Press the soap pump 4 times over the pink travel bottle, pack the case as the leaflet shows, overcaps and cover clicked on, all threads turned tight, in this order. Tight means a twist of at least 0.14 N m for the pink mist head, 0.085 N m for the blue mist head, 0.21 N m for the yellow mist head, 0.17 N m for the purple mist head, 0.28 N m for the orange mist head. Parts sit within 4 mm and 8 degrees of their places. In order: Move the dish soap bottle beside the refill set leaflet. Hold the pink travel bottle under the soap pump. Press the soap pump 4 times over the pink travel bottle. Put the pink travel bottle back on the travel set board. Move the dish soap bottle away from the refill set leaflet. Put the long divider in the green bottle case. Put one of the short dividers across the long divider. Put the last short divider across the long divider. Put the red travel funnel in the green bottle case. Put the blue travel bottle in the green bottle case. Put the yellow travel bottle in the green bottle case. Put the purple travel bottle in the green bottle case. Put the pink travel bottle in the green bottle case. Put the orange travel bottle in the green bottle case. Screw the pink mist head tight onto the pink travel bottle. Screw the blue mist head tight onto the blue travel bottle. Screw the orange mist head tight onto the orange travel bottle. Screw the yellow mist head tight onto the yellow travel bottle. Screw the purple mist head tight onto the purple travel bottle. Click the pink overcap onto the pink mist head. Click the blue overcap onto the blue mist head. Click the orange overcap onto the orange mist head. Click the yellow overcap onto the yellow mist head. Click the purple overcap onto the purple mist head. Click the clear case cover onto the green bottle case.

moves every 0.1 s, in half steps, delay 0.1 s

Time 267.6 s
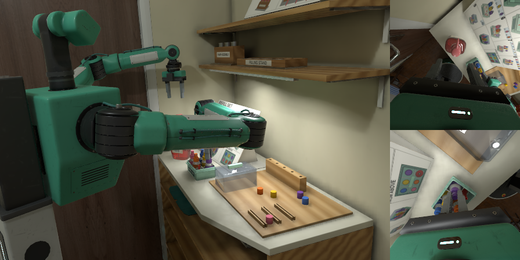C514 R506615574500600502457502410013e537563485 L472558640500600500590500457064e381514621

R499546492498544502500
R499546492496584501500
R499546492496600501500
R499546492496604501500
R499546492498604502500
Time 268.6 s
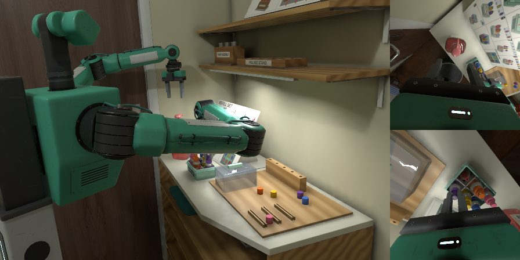C514 R507615574500600502416499554013e536570485 L472558640500600500590500457064e381514621

R497546491498604502500
R499546492498606502500
R499546492496604501500
R499546492496604501500
R499544492496606501500
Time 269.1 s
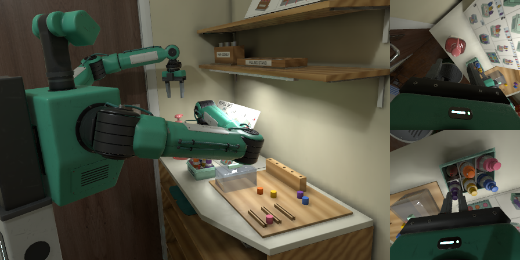C514 R506616574501600502497498600015e534576485 L472558640500600500590500457064e381514621

R502500500500478500500
hold
hold
hold
hold
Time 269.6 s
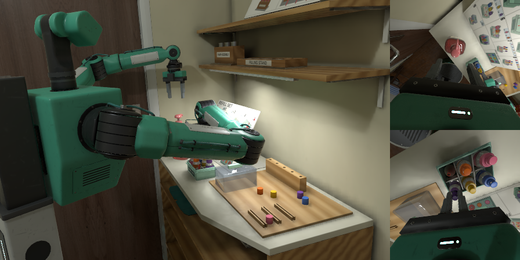C514 R507615575500600502487498599014e534575485 L472558640500600500590500457064e381514621

R499502496
hold
R499502496500500500511
R498500498
R500494498
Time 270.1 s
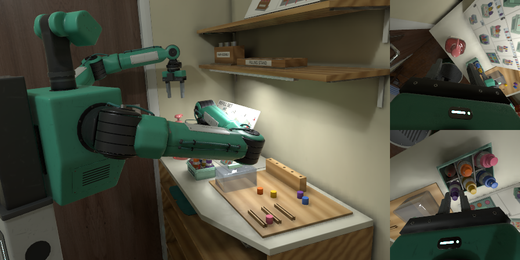C514 R507615575501600502487498599025e534575485 L472558640500600500590500457064e381514621

R500476498
R504458489500500500514
R518454455500498500500e529458465
R533462419500496500500e543460429
R544472392500496502500
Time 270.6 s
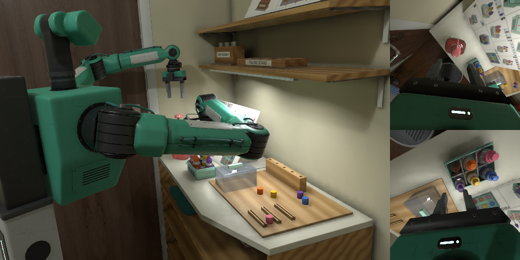C514 R511606566501600502485498599039e540568477 L472558640500600500590500457064e381514621

R546486380498494502500
R549498377498494502500
R549506377498494502500
R549512377498492500500
R546514378498490500500
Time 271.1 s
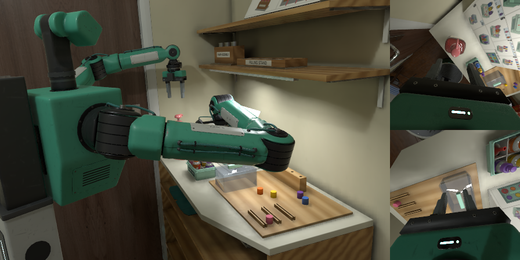C514 R524606533500600501479499598039e547567443 L472558640500600500590500457064e381514621

R546518378498492502500
R546520378498492502500
R548520379498492500500
R548520381500494500500
R546520380500494500500
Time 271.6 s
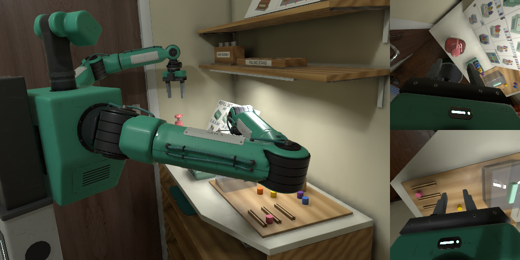C514 R538612500500600501472499596039e542563406 L472558640500600500590500457064e381514621

R544520382498492500500
R542518394498494500500
R534518411498496500500
R523520441498496500500
R512520470
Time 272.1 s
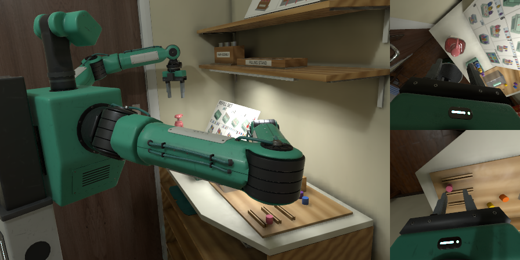C514 R549618474500600500467500594039e531555382 L472558639500600500590500457064e381514621

R502512488
R498502498500500500500
hold
hold
hold
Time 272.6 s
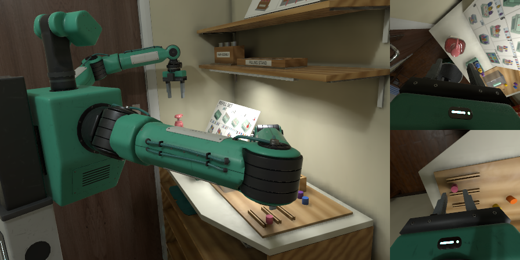C514 R549620473500600500466500594039e530555381 L472558640500600500590500457064e381514621

hold
hold
hold
hold
R496498501
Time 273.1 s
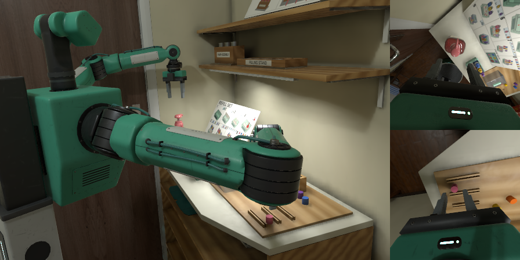C514 R549620473500600500466500594039e530555381 L472558640500600500590500457064e381514621

hold
hold
R498500500
R500516500
R504532501
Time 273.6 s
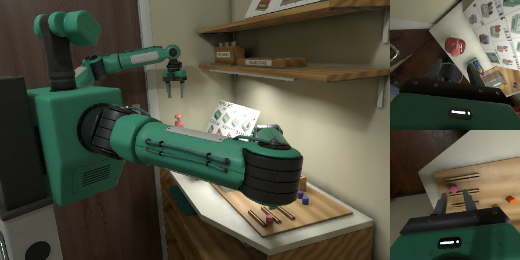C514 R549621473500600500466500594039e530555382 L472558640500600500590500457064e381514621

R504542499
R502544498
R498536498
R496524499
R498510500
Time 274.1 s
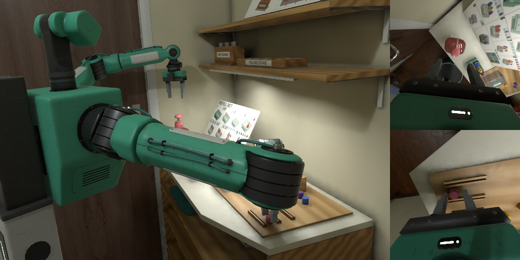C514 R550632473500600500466500594039e531558383 L472558640500600500590500457064e381514621

R498502500
hold
R498498500502500500460
hold
hold
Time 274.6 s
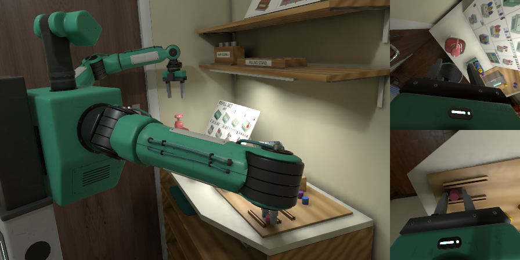C514 R550632473500600501466499594021e531558383 L472558640500600500590500457064e381514621

hold
hold
hold
R495478503
R492460511
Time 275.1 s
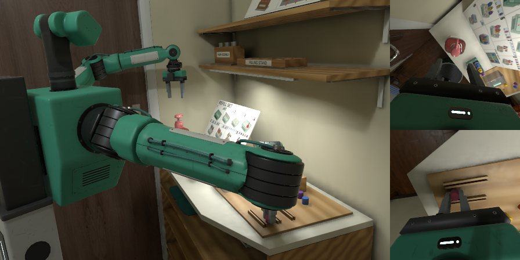C514 R550631473500600501466499594021e531557383 L472558640500600500590500457064e381514621

R476456540
R461460572
R453460593e544532585
R449460603
R446458606
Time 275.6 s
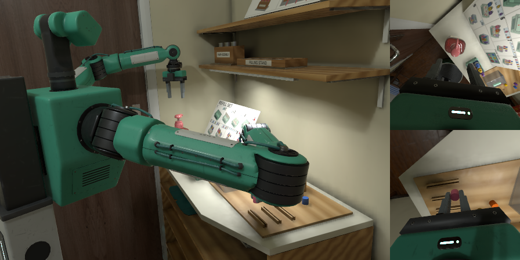C514 R540620493500600500466499594021e539563399 L472558640500600500590500457064e381514621

R445460604500500498500
R444462606
R444466606
R444472608e515512631
R444476608e507506631
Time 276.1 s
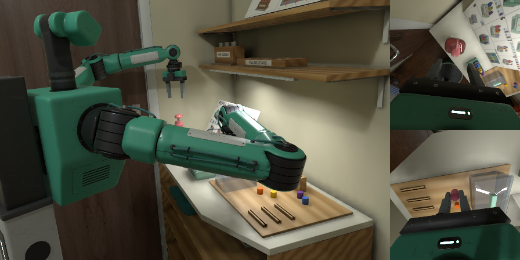C514 R525610522500600500466500594021e547570432 L472558640500600500590500457064e381514621

R444480608e499502630
R442484609e493486629
R442486609e485476627
R444488608e476482620
R444492608
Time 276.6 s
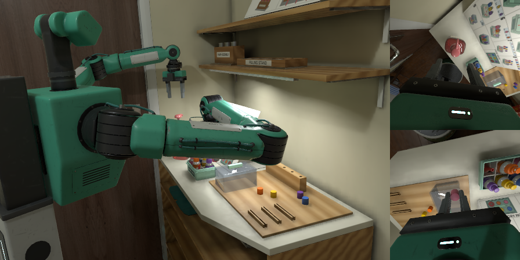C514 R509606553500600500466500594021e544566467 L472558640500600500590500457064e381514621

R444494610
R444498610
R446500606
R452500597
R456500584
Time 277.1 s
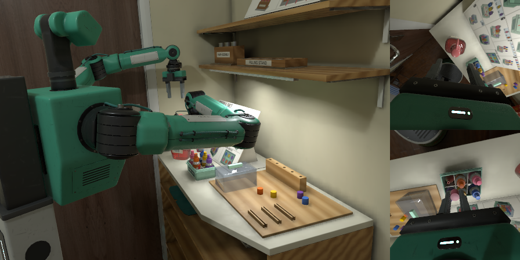C514 R494606583500600499466501594021e530564497 L472558640500600500590500457064e381514621

R469502559
R483500536
R493498515
R500498502
hold
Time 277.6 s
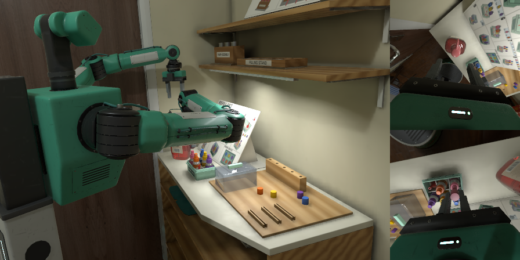C514 R489606593500600500466500594021e523563506 L472558640500600500590500457064e381514621

hold
hold
hold
hold
hold
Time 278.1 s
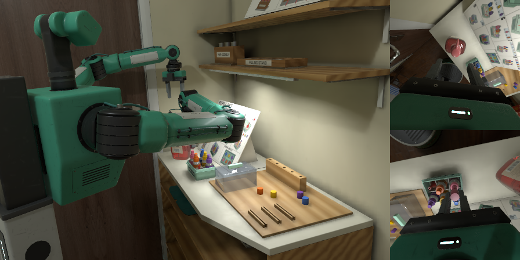C514 R489606593500600500466500594021e523563506 L472558640500600500590500457064e381514621

hold
R501498496
R501498494
hold
hold
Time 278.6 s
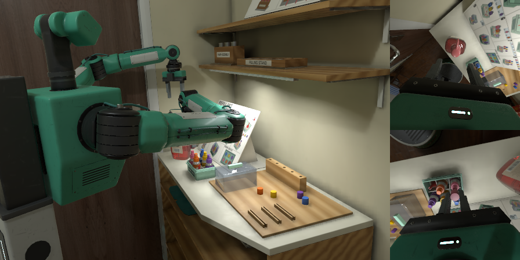C514 R489606592500600500466500594021e523563505 L472558640500600500590500457064e381514621

hold
R496506497
R493512495
R495518495
R498524498
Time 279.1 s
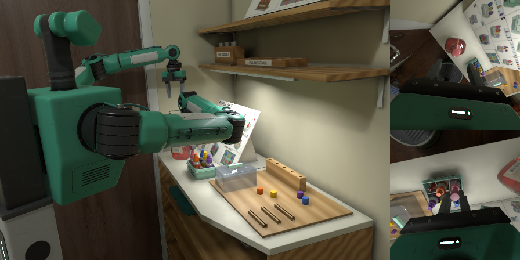C514 R489609592500600500466500594021e523565505 L472558640500600500590500457064e381514621

R500526498
R501524496
R501526494
R503526494
R501524494
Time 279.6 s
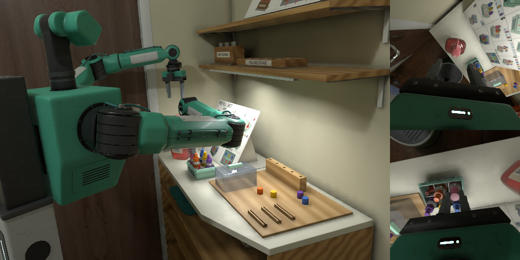C514 R489614592500600501466499594021e523567505 L472558640500600500590500457064e381514621

hold
hold
hold
R498508498
R496496501
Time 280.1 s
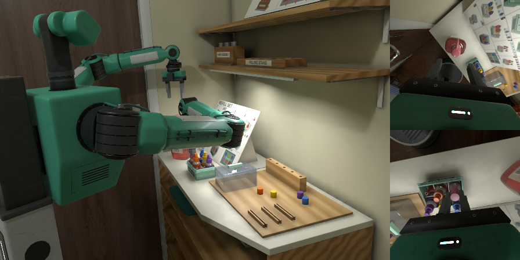C514 R489614592500600501466499594021e523567505 L472558640500600500590500457064e381514621

R496492497
R499494494
R499494492
hold
hold
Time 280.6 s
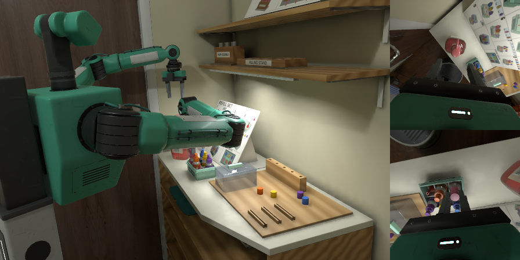C514 R488613592500600500466500594021e523567505 L472558640500600500590500457064e381514621

hold
hold
hold
R500498500
R500498502502500500500
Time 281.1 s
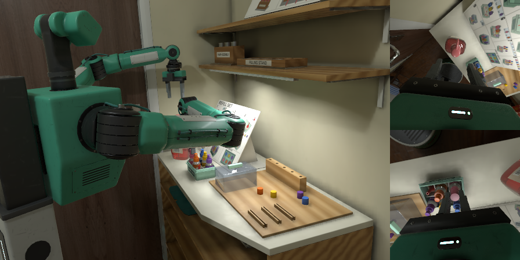C514 R488613592500600500466500594021e523567505 L472558640500600500590500457064e381514621

R500500500
R500502498502500500510
R501500496500500500509
hold
R498498498
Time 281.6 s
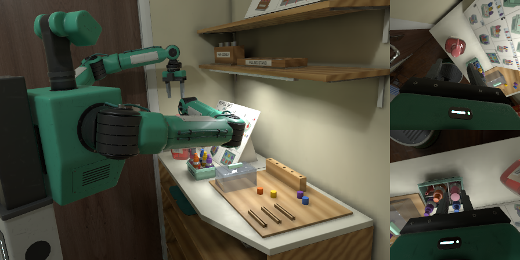C514 R488614592500600501466499594030e523567505 L472558640500600500590500457064e381514621

R498496498
R500478498
R505460493502498500509
R530456469500496500500
R557464443500492500500
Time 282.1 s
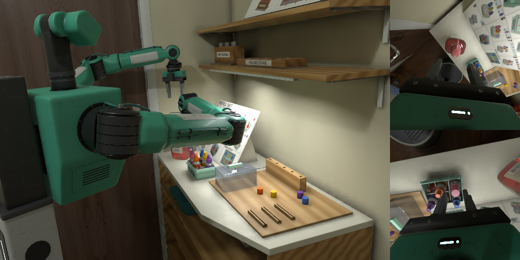C514 R491607590500600501465499594039e526564503 L472558640500600500590500457064e381514621

R577474424500488500500
R587482414500488500500
R591492411500488500500
R589500410498490500500
R589504410498488502500
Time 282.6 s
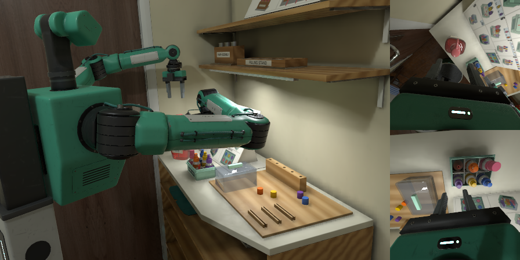C514 R515604568500600501455499589039e541563478 L472558640500600500590500457064e381514621

R591508411498484502500
R591512411498484500500
R589514410500484500500
R589514412500484500500
R589516412498484500500
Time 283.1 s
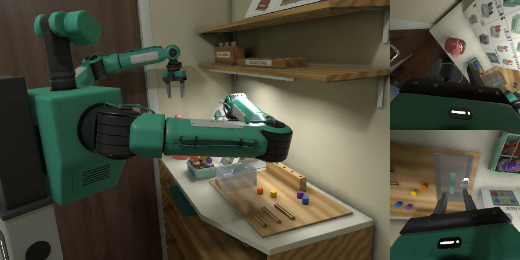C514 R540607544500600501442499581039e548563450 L472558640500600500590500457064e381514621

R589518412498484500500
R589518414500486500500
R589516412500486500500
R589516412500486500500
R589516414500486500500
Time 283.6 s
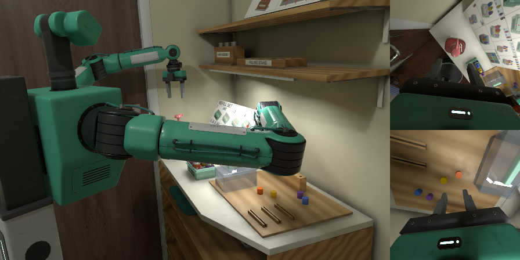C514 R566613520499600501431499572039e547562427 L472558640500600500590500457064e381514621

R586516416498486498500
R579514423498488498500
R567514433500490500500
R545518453500494500500
R523520476500496498500
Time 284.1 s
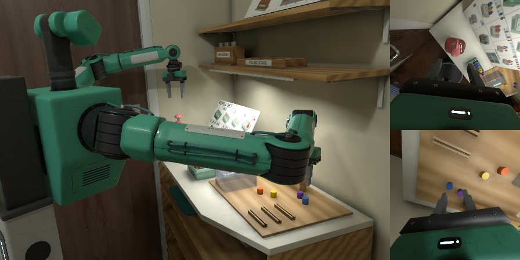C514 R586618500499600500424499564039e545562416 L472558639500600500590500457064e381514621

R507512493
hold
R496498499
hold
hold
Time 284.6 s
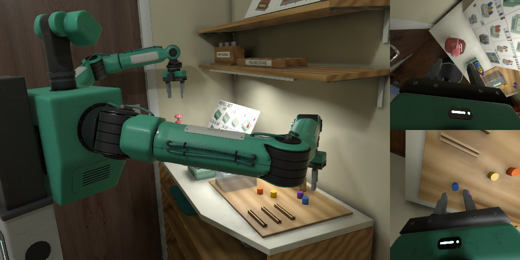C514 R587620499500600500423500564039e545562415 L472558640500600500590500457064e381514621

hold
hold
hold
hold
R495496503
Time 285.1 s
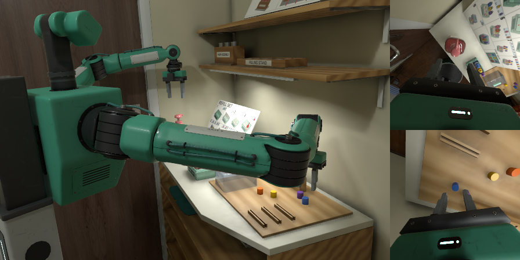C514 R587620499500600500423500564039e545562415 L472558640500600500590500457064e381514621

hold
hold
hold
R496516501
R494534501498500500500
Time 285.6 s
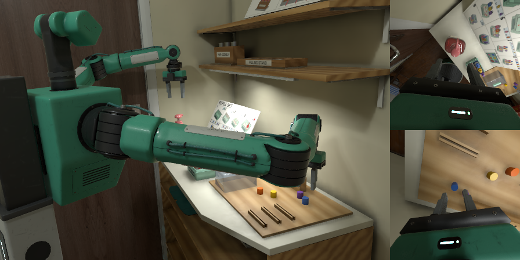C514 R587621500500600500423500564039e545563415 L472558640500600500590500457064e381514621

R496544499
R498542500500500500500
R496534499
R496524499
R498512498
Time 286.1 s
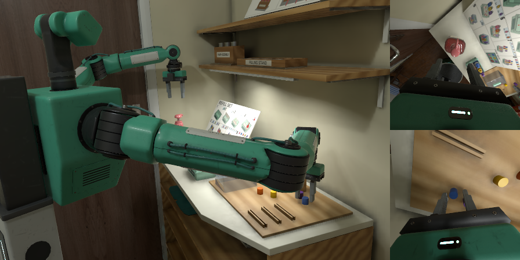C514 R586632500500600499423500564039e545566416 L472558640500600500590500457064e381514621

hold
hold
R498496500500500500461
hold
hold
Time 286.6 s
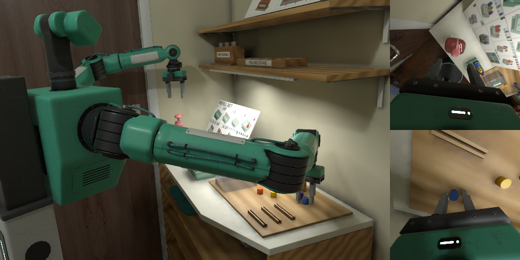C514 R586632500500600499423500564021e545567416 L472558640500600500590500457064e381514621

hold
hold
hold
R496480501
R493460507
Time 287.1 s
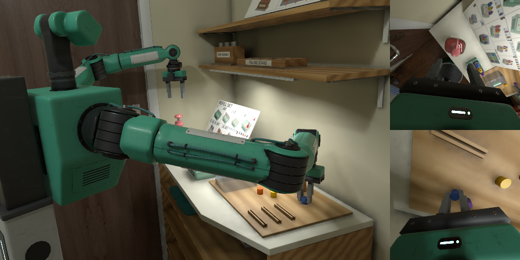C514 R586631500500600499423500564021e545566416 L472558640500600500590500457064e381514621

R475448526e507484518
R452448550e510482532
R434452571e512492549
R422456582
R420458585
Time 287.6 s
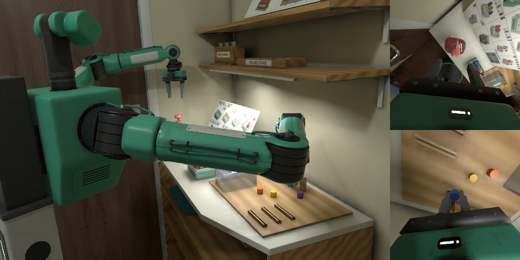C514 R573618515500600500423500564021e547563425 L472558640500600500590500457064e381514621

R422460585
R419462587
R419466587
R419472587
R419474589
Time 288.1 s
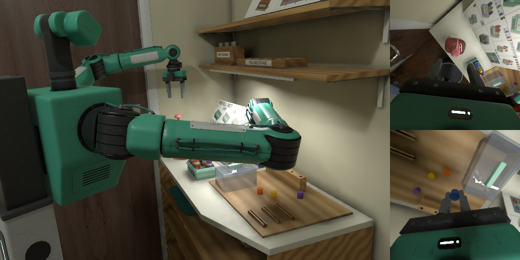C514 R551609539500600499423500564021e548563446 L472558640500600500590500457064e381514621

R417480589
R417484589
R417488589
R417490589
R417494589
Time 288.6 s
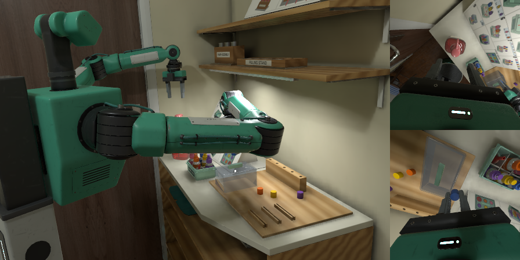C514 R528605564499600499423500564021e543563473 L472558640500600500590500457064e381514621

R419496591
R419500589
R419500587502500498500
R427500578
R437502566
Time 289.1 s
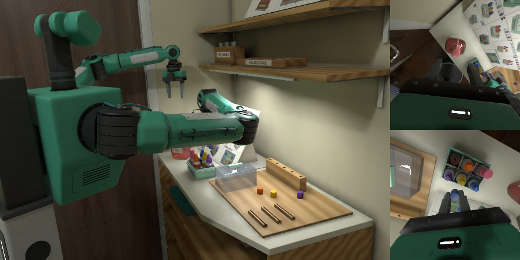C514 R506605589500600499423501564021e529562499 L472558640500600500590500457064e381514621

R455502547
R470500529
R488498512
hold
hold
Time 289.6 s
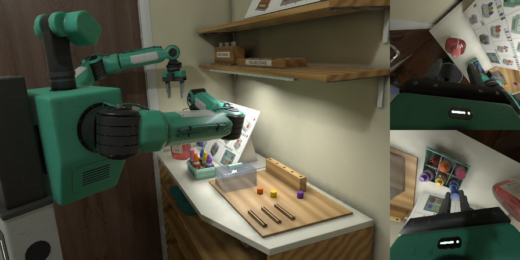C514 R499606596500600499423500564021e523561506 L472558640500600500590500457064e381514621

hold
hold
hold
hold
hold
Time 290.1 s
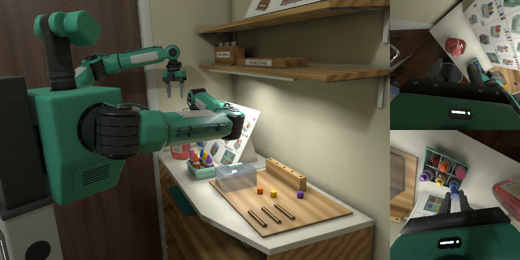C514 R499606596500600500423500564021e523561506 L472558640500600500590500457064e381514621

hold
R501498496
R501498494
hold
hold
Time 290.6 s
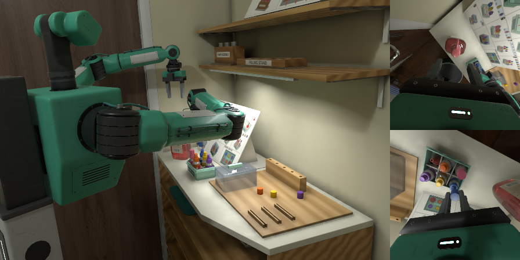C514 R499606596500600500423500564021e523561506 L472558640500600500590500457064e381514621

hold
R503506492
R504514491
R503520492
R501524496
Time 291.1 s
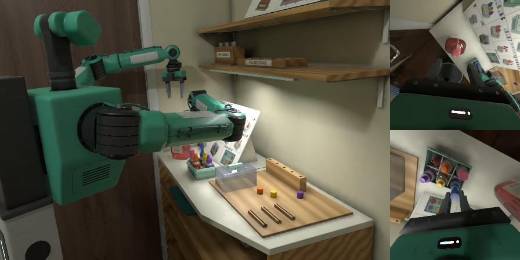C514 R500609595500600500423500564021e524563505 L472558640500600500590500457064e381514621

R501526496
R501524496
R501526496
R501528496
R501524494
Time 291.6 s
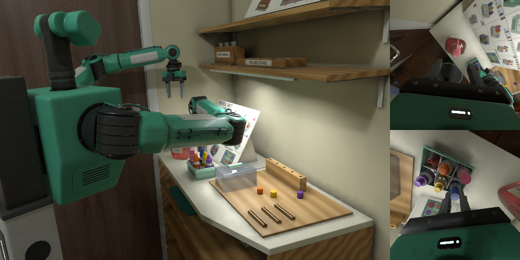C514 R500614595500600500423500564021e524566505 L472558640500600500590500457064e381514621

hold
hold
hold
hold
R496508499
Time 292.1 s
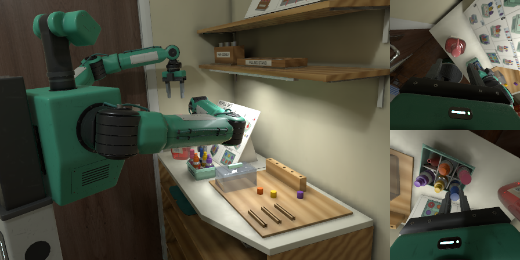C514 R500614595500600500423500564021e524566504 L472558640500600500590500457064e381514621

R493496505
R493494505
R496496501500500500510
hold
R499498496
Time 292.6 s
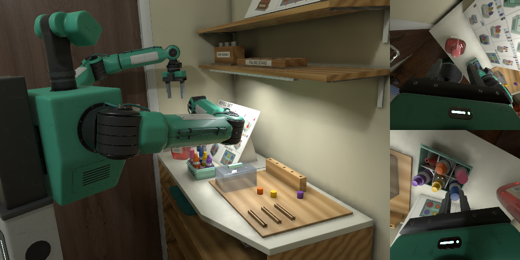C514 R499614596500600499423500564021e523565506 L472558640500600500590500457064e381514621

hold
hold
hold
R499494496
R501476496
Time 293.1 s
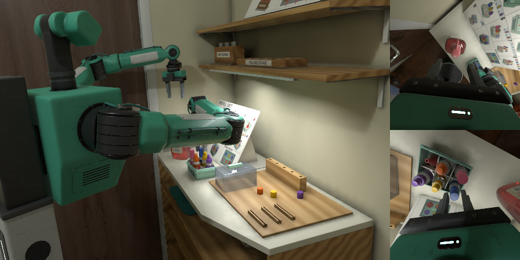C514 R499614596500600499423500564031e523565506 L472558640500600500590500457064e381514621

R506458491500500500508
R525458464
R547466431
R566474406
R574480395
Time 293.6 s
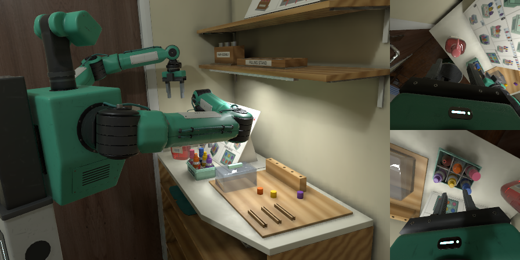C514 R508604584500600500423500564039e533561494 L472558640500600500590500457064e381514621

R576488392
R574492391
R574498391
R576504392
R576512394
